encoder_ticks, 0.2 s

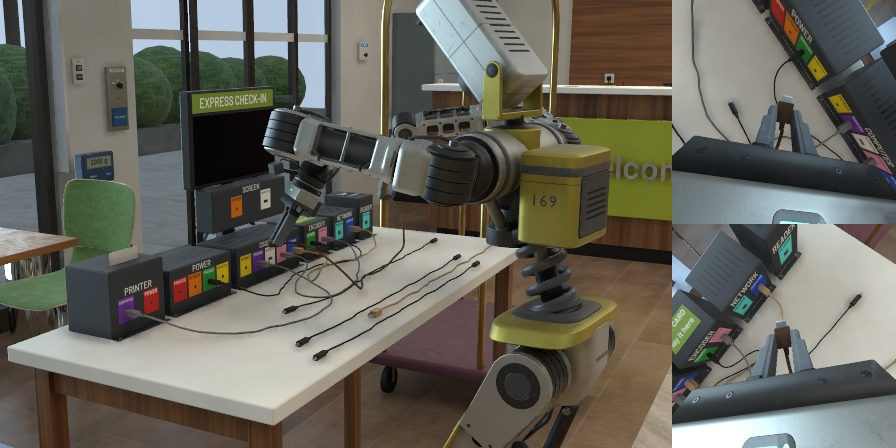R joints 108 56 -112 90 72 -71 70, 569 -378 161, 43 -26 -87, -52 -85 0, 20. L joints 102 16 -108 88 -103 92 -57, 519 115 132, 30 39 -87, 79 -62 -1, 20. Torso joints 389. Base. Camera -657 1470 523, 59 -78 -20, -80 -60 0
3278,2682,772,3070,2869,1243,2841,20,3212,2232,818,3053,881,3099,1403,20,389,0,0,2048

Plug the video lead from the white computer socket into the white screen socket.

3301,2687,763,3118,2883,1261,2800,0,3194,2179,820,2990,855,3046,1304,0,390,0,0,2048
